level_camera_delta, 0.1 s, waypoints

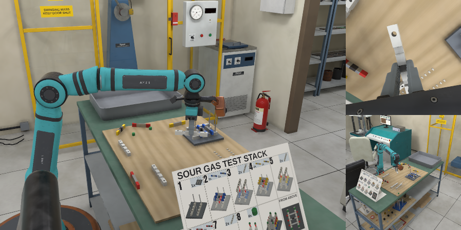R 84 601 1240, 0 100 0, 13 1 99, 13. Base. Camera 758, 0 39 92, 100 -1 0

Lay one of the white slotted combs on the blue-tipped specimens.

R570480660500450500487 B500501500
